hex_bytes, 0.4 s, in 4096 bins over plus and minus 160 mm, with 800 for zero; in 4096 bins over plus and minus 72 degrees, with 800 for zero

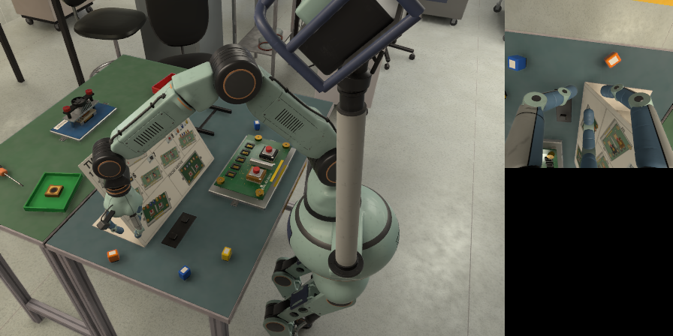R -322 878 699, 1 100 0, -69 0 73, 42, tips 0 -29 147, 25 15 147, -25 14 147. Base. Camera 987, 0 68 73, 100 -1 0

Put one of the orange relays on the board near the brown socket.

B108479867F77FAA24B4E800800800800800800800800800800800800
